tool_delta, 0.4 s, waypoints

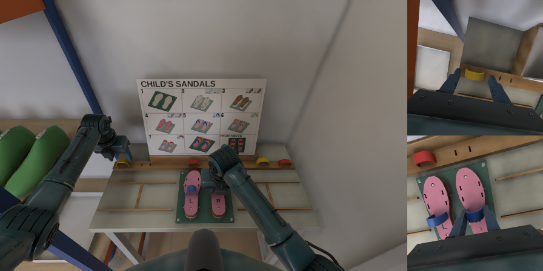R 49 570 342, 0 98 20, 100 0 1, 35. L -323 566 480, -1 98 21, 100 1 1, 62. Base. Head 0 43. Camera 625, 0 68 73, 100 0 0

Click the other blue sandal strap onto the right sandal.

R499500504500500500495 L500500500 B500500500 E500500
